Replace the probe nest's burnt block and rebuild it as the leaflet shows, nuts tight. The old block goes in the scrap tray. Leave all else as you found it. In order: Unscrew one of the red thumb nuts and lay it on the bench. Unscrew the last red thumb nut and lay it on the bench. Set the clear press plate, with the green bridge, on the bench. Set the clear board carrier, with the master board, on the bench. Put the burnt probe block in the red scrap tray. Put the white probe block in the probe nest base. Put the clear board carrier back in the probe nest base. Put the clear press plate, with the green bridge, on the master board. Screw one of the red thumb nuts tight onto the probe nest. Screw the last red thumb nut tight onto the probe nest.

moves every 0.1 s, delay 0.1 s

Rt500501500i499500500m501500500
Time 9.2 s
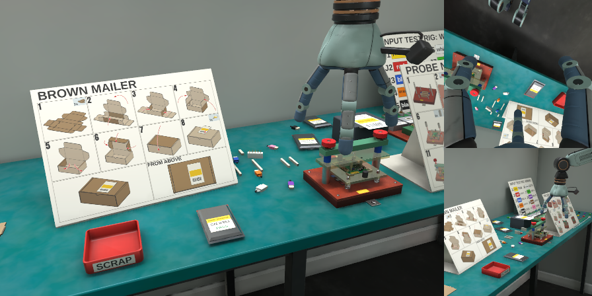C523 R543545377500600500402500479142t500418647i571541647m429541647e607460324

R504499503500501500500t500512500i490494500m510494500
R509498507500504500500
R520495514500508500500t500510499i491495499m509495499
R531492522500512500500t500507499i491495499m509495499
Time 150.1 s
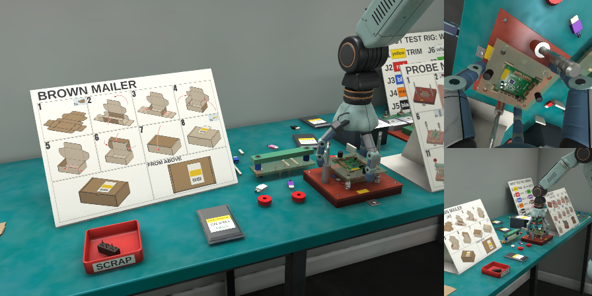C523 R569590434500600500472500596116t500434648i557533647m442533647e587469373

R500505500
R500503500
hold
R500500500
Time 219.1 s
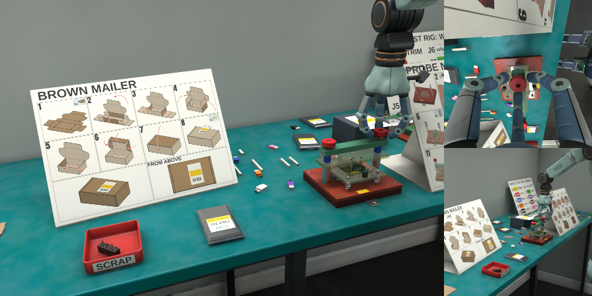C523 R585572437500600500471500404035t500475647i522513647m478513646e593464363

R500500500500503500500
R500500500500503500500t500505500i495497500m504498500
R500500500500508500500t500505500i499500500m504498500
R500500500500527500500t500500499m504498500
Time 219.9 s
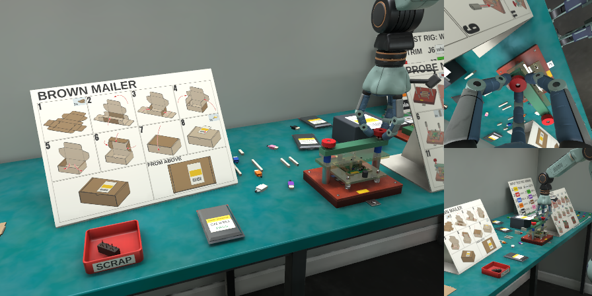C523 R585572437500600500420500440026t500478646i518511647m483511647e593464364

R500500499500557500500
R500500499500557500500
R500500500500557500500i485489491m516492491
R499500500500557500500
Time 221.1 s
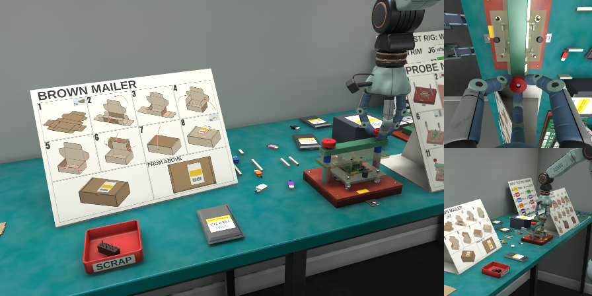C523 R586572437500600500534500594023t500481646i516511646m483509646e593464363

R499500500500557500500
R499500501501558500500
R500499501501557500500
R500499501500558500500
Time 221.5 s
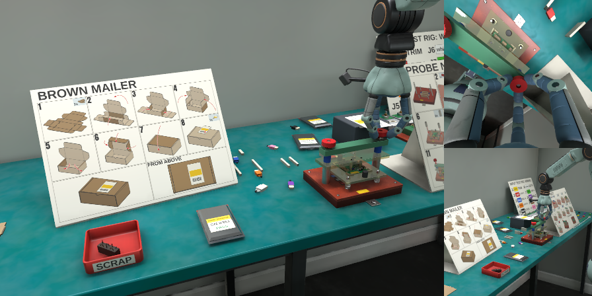C523 R586572437500600500593500536023t500481646i517510646m484510646e593464364

R500500501500557500500
R500500500500558500500
R500499500500554500500
R500500500500533500500
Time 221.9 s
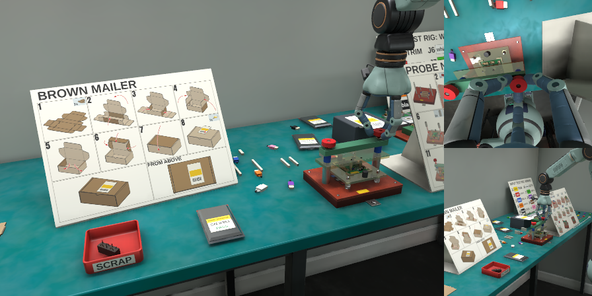C523 R585572437500600500588500452023t500481646i517510646m484510646e593464364

hold
Rt500511496i487489493m512492494
Rt500509496i489491494m509493495
Rt500507497i492493496m507495496
Rt500503499i497498499m503498499
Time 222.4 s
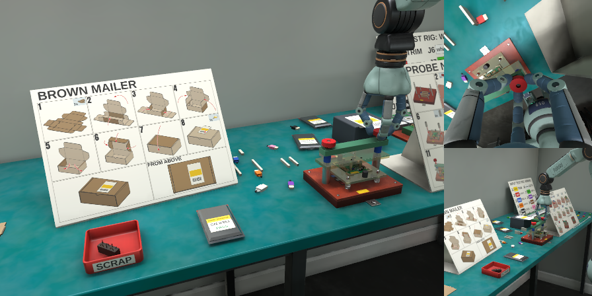C523 R585572437500600500570500429023t500480647i518510647m484510646e593464363

R500499501500498500500t500499500i501501500m499501500
R500499501500497500500t500497500i503502500m498502500
R500500500500492500500t500496500i504502500m497502500
R500500500500473500500
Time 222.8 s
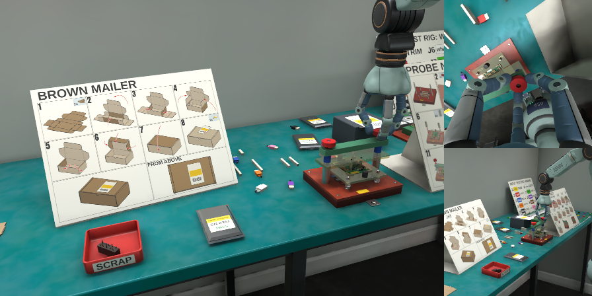C523 R585572437500600500573500432028t500478647i520512647m481511646e593464363

R500500500500454500500
R500500500500445500500m499501500
R501500500500443500500t500499500m499500500
R501500500500443500500m499500500
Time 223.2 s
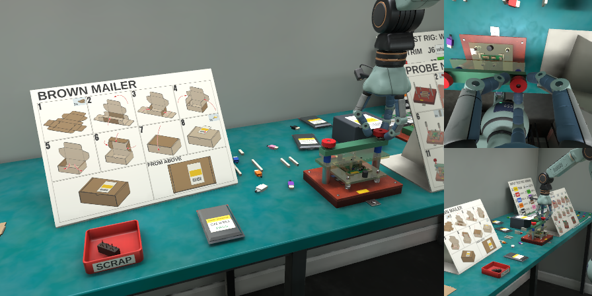C523 R585572437500600500600500493033t500475647i522513647m480512646e593464363

R500500500500443500500m499500500
R500500500500443500500
R500500500500443500500
R500500500500444500500m499500500
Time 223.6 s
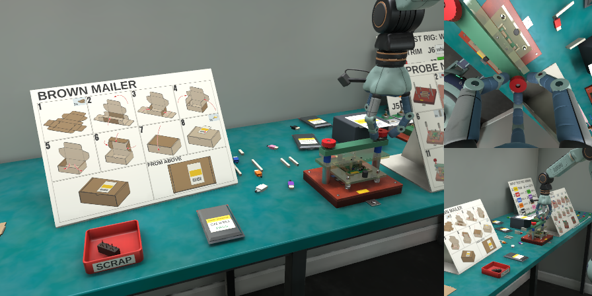C523 R586572437500600500571500571034t500475647i522513647m479512647e593464363

R500500500500443500500
R500500500500443500500
R500500500500443500500
R500500500500443500500
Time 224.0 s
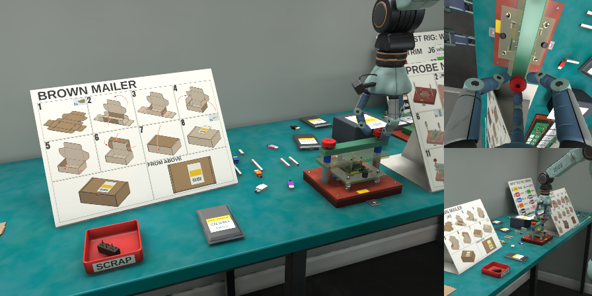C523 R586572437500600500493500600035t500475647i522513647m478512647e593464363

R500500500500442500500
R500500500500442500500
R500500500500444499500
R500500500500443499500
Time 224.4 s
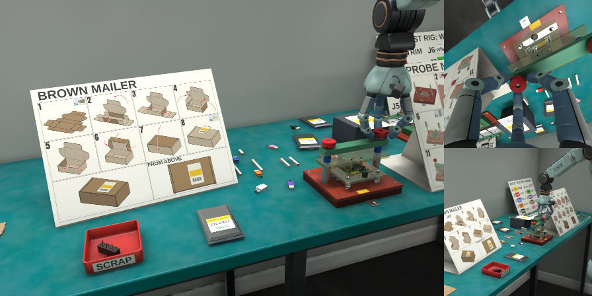C523 R586572437500600500420500560035t500475647i522513647m478512647e593464363

R499500500500442500500
R500500500500444500500
R500501500500444500500
R500500500500443500500
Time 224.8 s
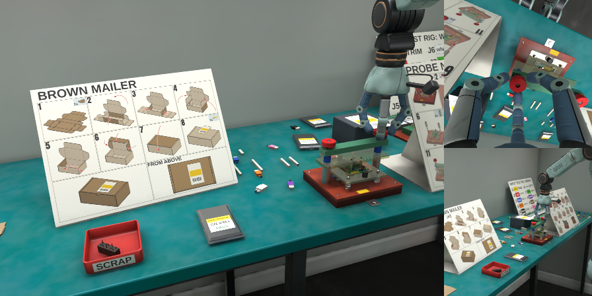C523 R586572437500600500402500479035t500475647i522513647m478512647e593464363

R500500500500442500500
R500500500500443500500
R500500500500447500500
R500500500500467500500
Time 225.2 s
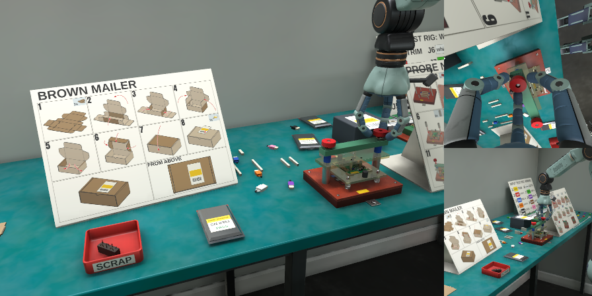C523 R586572437500600500452500412035t500475647i522513647m478512647e593464364

R500500500500488500500
hold
hold
R500500500500501500500t500506500i495497500m504498500
R500500500500502500500
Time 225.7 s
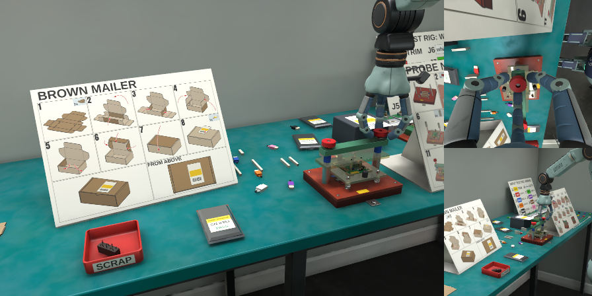C523 R586572437500600500470500405035t500475647i522513647m478512647e593464364

R500500500500504500500t500506500i495497500m504498500
R500500500500508500500t500501499i499499499m504498500
R500500500500526500500m504498500
R500500499500546500500t500504499i495497498m502498499
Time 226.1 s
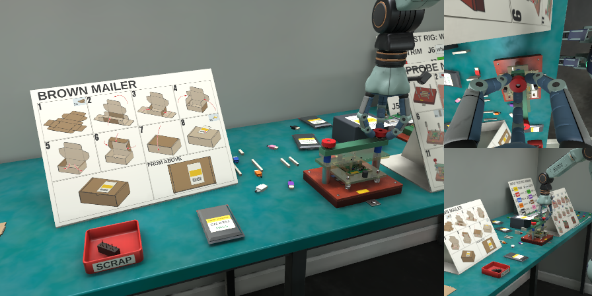C523 R586572437500600500464500407026t500479647i519511647m482511647e593464364

R500500500500555500500t500510497i489494496m508494496
R500500500500557500500t500515494i484491492m513490492
R500500500500558500500t500516493i483490491m515488491
R500500500500557500500t500515493
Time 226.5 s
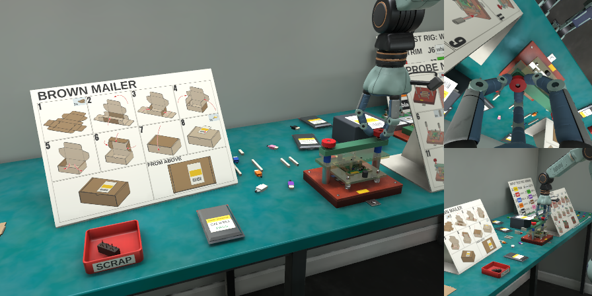C523 R586572437500600500409500458023t500480647i517510646m483511647e593464363

R500500500500557500500
R500500500500557500500i485489492
R500500500500558500500
R500500500500557500500
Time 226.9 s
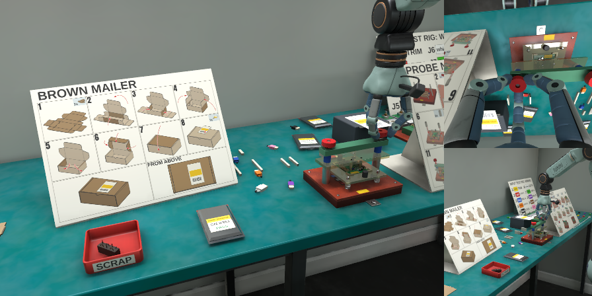C523 R586572437500600500409500541023t500481647i516510646m483511646e593464363

R500500500500557501500
R500500500500557501500
R500500500500557500500
R500500500500557500500m514487491
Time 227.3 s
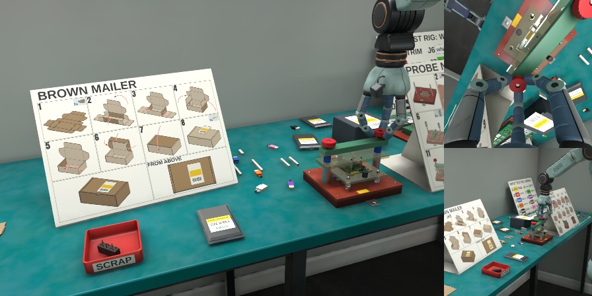C523 R586572437500600500471500596023t500481647i516510646m483511646e593464364

R500500499500557500500
R500500499500557500500
R500500499500557500500
R500500499500558500500t500514494i486488492
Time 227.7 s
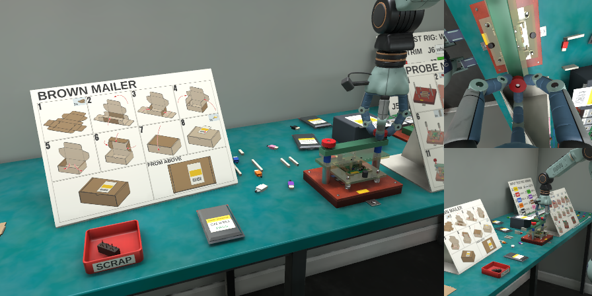C523 R586572437500600500553500585023t500481647i516510646m483510646e593464364

R500500500500557500500
R500500500500557500500
R499500499500557500500
R499500499500558500500
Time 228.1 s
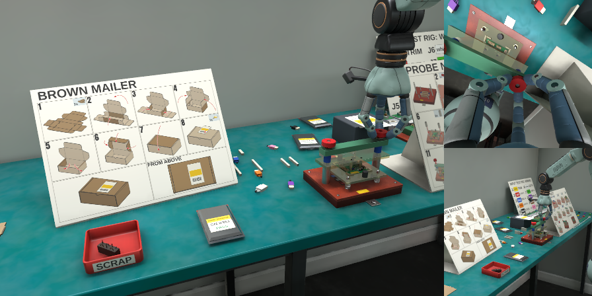C523 R586572437500600500599500515023t500480647i516510646m483510646e593464364

R499500500500558500500
R499500500500553500500i486488491m513486491
R499500500500534500500
hold
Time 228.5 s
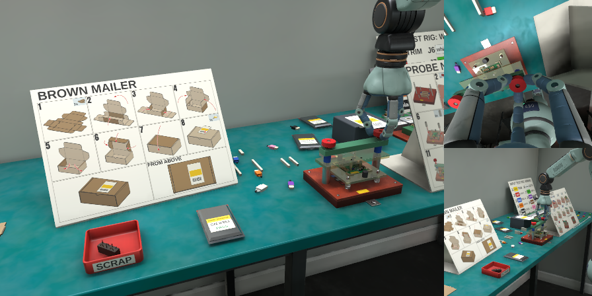C523 R586572437500600500577500437023t500481647i516510646m483510646e593464364

hold
hold
Rt500507497i493494496m507493496
R499500500500498500500t500500499i499500500m501500500
R499500500500496500500t500498500i502501500m498501500
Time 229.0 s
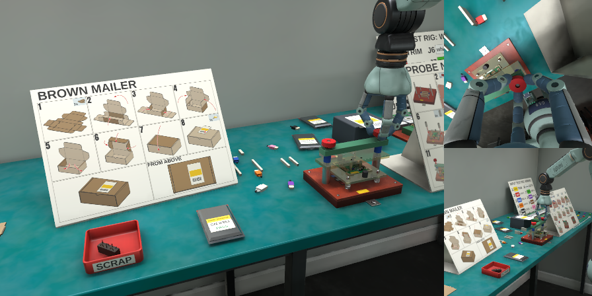C523 R586572437500600500570500429023t500480647i517510646m483510646e593464364

R499500500500491500500t500496500i503502500m496502500
R500500500500473500500t500495500i504502500m495502500
R500500501500453500500i504501500
R500500501500445500500t500498500
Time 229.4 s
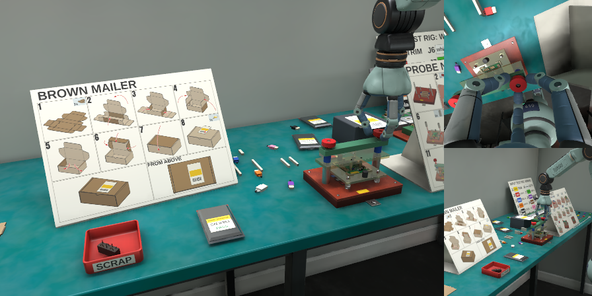C523 R586572437500600500588500452033t500475647i520513647m479513647e593464363

R500500500500443500500
R500500499500443500500
R500500500500443500500
R500500500500442500500
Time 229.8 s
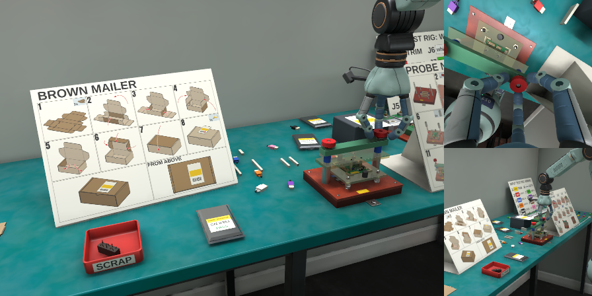C523 R586572437500600500594500534036t500474647i522513647m478513647e593464364

R500500500500443500500
R500500500500443500500
R500500500500442500500
R500501500500443500500
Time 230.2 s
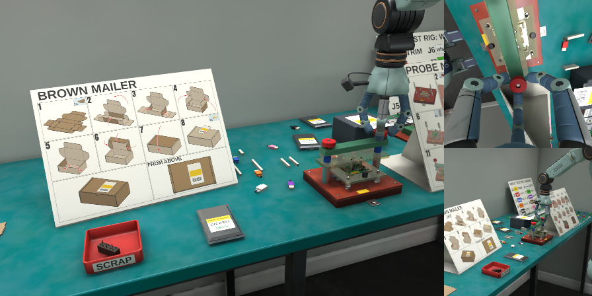C523 R586572437500600500535500594036t500474647i522513647m478513647e593464364

R500500500500443500500
R500500500500443500500
R500500500500443500500
R500500500500444500500
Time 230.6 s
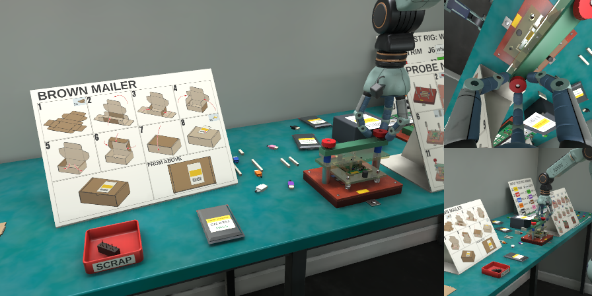C523 R586573437500600500452500587036t500474647i522513647m478513647e593464363

R500500500500444499500
R500500500500442499500
R500500500500443500500
R500500500500443500500
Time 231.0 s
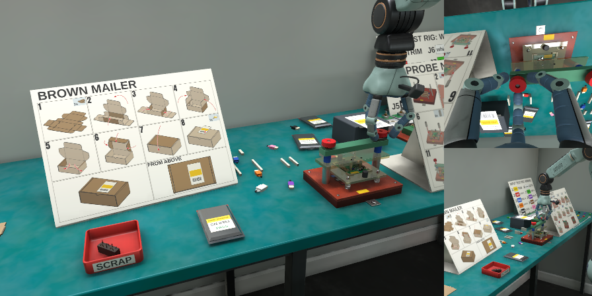C523 R586573437500600500402500521036t500474647i522513647m478513647e593464364

R500500500500442500500
R500500500500443500500
R500500500500443500500
R500500500500443500500
